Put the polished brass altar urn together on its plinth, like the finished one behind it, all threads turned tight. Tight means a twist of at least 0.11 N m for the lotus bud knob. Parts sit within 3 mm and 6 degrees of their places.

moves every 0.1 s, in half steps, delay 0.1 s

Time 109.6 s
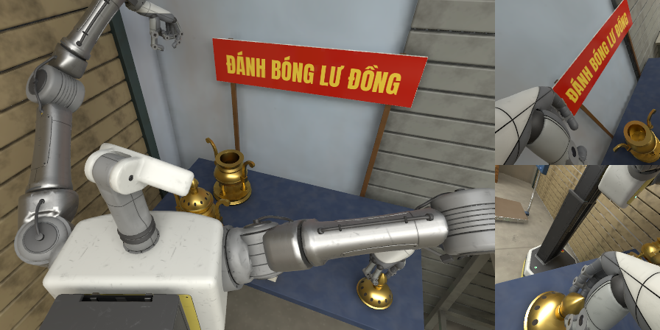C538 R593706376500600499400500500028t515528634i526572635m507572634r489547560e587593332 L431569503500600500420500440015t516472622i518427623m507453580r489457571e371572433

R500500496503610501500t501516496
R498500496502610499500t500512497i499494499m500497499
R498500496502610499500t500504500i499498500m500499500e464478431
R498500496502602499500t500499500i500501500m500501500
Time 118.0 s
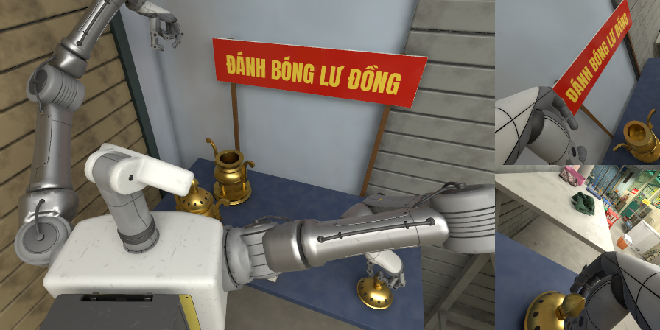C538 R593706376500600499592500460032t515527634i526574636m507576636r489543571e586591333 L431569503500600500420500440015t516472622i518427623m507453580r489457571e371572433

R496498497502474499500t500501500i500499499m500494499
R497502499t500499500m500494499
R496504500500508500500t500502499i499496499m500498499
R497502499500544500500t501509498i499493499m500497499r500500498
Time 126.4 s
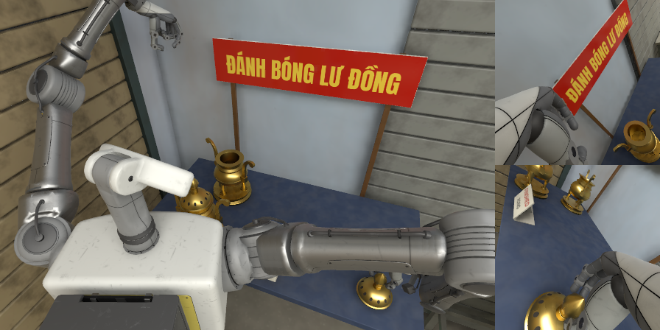C538 R593706376500600500457500590039t514523634i526578635m506578636r489544567e577586313 L431569503500600500420500440015t516472622i518427623m507453580r489457571e372573433

hold
Rt500499501r500500502
R496498497
hold
R497498499499476498500
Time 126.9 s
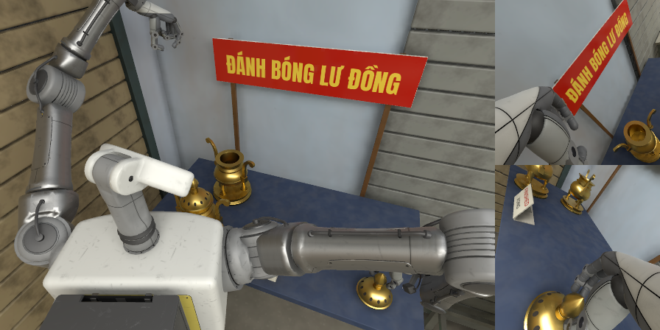C538 R593706376500600500457500590040t514522634i525579635m506578636r489543571e577586314 L431569503500600500420500440015t516472622i518427623m507453580r489457571e371573433

R498498501499434498500
R498498501500402500500e540518572
R499500498498392501500
R499500498498390501500
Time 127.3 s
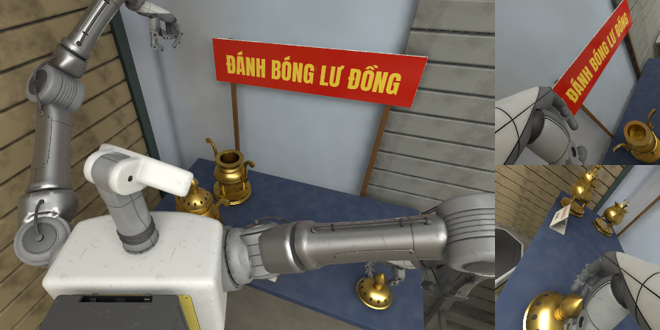C538 R593706376501600501413500550040t514522634i525579635m506578636r489544571e583588325 L432569503500600500420500440015t516472622i518427623m507453580r489457571e371572433

R496500497498390501500
R496498497498390501500
R497498499498390501500
R499498498497390499500
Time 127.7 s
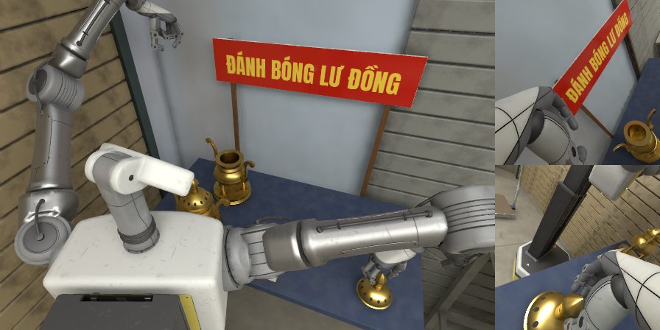C538 R593706376500600501404500472040t514522634i525579635m506579636r489544571e588594336 L431569503500600500420500440015t516472622i518427623m507453580r489457571e371572433

R497498499497388499500
R497498499497390499500
R497498499499390498500
R497498499499390498500e506516512
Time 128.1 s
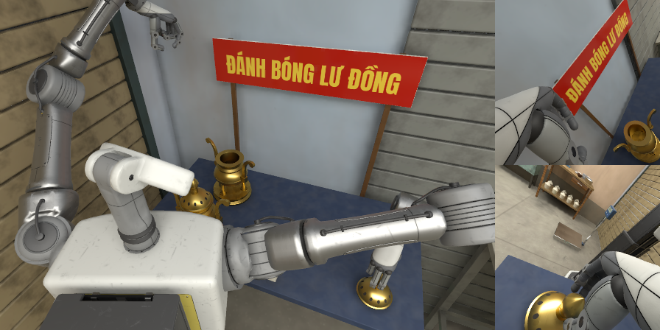C538 R593706376500600501453501412040t514522634i525579635m506579636r489544571e590597341 L431569503500600500420500440015t516472622i518427623m507453580r489457571e371572433

R495496498497390499500
R496496500497390499500
R497498499499388498500
R496498497500388500500
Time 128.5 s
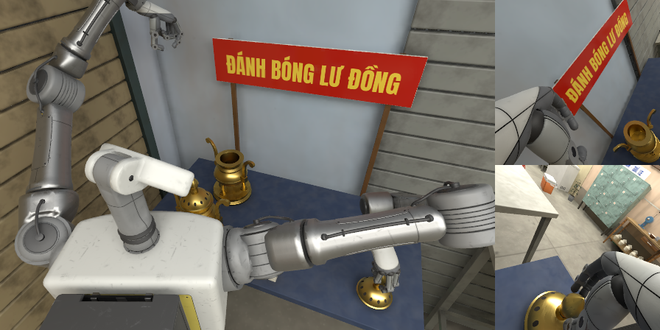C538 R593706376500600500531500405040t514522634i525579635m506579636r489544571e590597341 L431569503500600500420500440015t516472622i518427623m507453580r489457571e371572433

R496496497500390500500
R496498497499390498500t501505500i500497500m501496500e486476469
R496498497501390497500t501506500i500495500m501494500
R495496498502414499500t501506500
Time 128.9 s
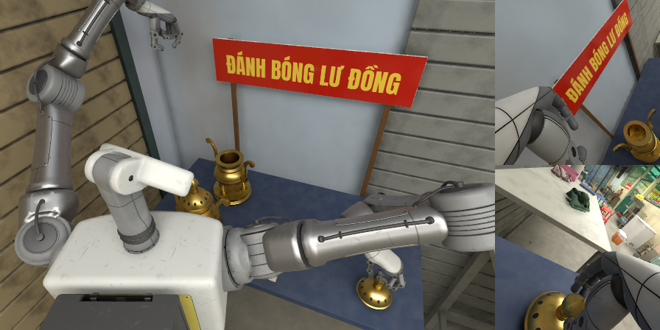C538 R593706376500600500590500456034t514526634i525576635m507575636r489544571e587591334 L431569503500600500420500440015t516472622i518427623m507453580r489457571e371572433

R494496497500456500500t500501500i500495500m500494500
Ri500498500m500499500
R497504499t501506498i500497499m499496498
R498504501500524500500t501513497i500495499m499495498r500500497
